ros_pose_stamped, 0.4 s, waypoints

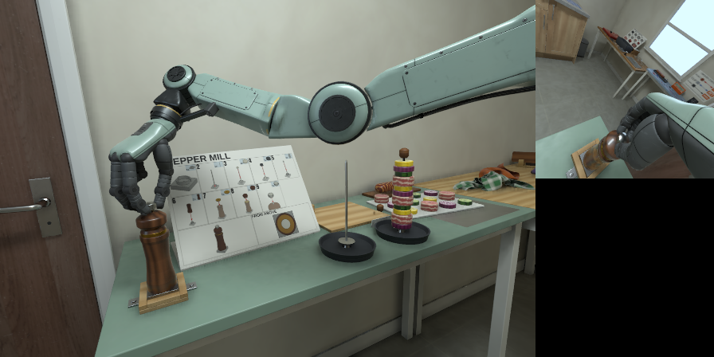R 812 134 198, 0 1 -100, 24 97 1, 13, tips 20 40 148, 31 74 150, 7 71 149, -13 51 67. Base. Camera 404 488 325, 40 -90 -19, -92 -39 -6
pose: {position: {x: 0.8117, y: 0.1344, z: 0.1977}, orientation: {x: 0.122, y: 0.993, z: 0.003, w: 0.001}}
gripper: {position: 0.0132}
thumb: {thumb_x: 0.0200, thumb_y: 0.0401, thumb_z: 0.1475}
index: {index_x: 0.0306, index_y: 0.0737, index_z: 0.1496}
middle: {middle_x: 0.0073, middle_y: 0.0712, middle_z: 0.1488}
ring: {ring_x: -0.0134, ring_y: 0.0515, ring_z: 0.0675}
base: {forward: 0.0000, left: 0.0000, turn_left: 0.000}

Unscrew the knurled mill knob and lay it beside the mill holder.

pose: {position: {x: 0.8120, y: 0.1332, z: 0.1954}, orientation: {x: 0.118, y: 0.993, z: 0.000, w: -0.001}}
gripper: {position: 0.0000}
thumb: {thumb_x: 0.0222, thumb_y: 0.0709, thumb_z: 0.1348}
index: {index_x: 0.0278, index_y: 0.0564, index_z: 0.1428}
middle: {middle_x: 0.0072, middle_y: 0.0573, middle_z: 0.1425}
ring: {ring_x: -0.0134, ring_y: 0.0511, ring_z: 0.0677}
